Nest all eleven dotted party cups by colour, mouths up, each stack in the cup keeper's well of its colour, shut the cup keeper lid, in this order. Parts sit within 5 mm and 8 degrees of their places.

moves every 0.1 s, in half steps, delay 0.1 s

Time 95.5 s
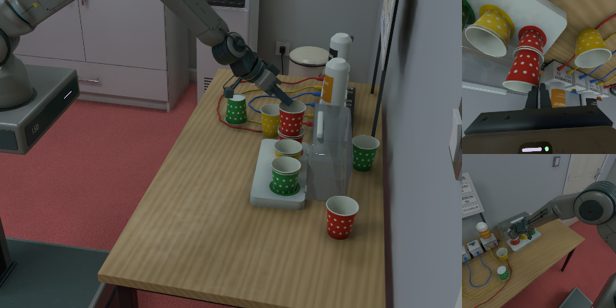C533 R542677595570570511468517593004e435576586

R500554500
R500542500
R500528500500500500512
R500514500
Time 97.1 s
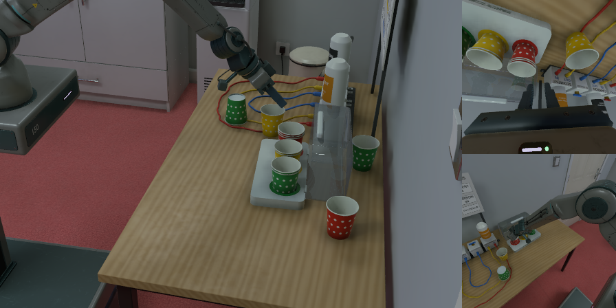C533 R536677600562578505485506599026e432573583

R473506549517528519500
R474516547517526517500
R474522542520526514500
R478522532517522511500
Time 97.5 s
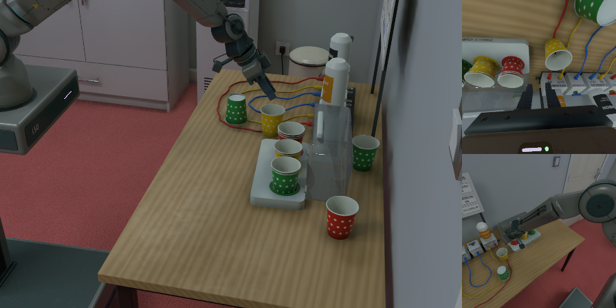C533 R530678609553585503503494600025e432573585

R484518523513516507500
R490512513507508504500
hold
hold
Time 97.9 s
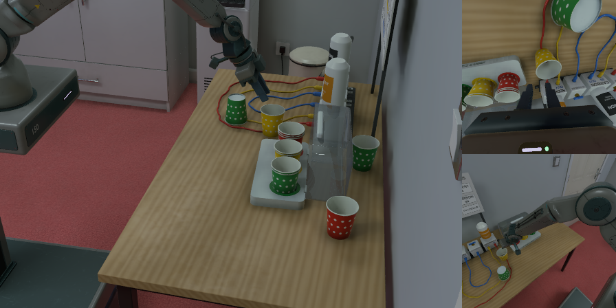C533 R526681615549587505516485598025e433574588

hold
R506514497
R511530494
R515544495
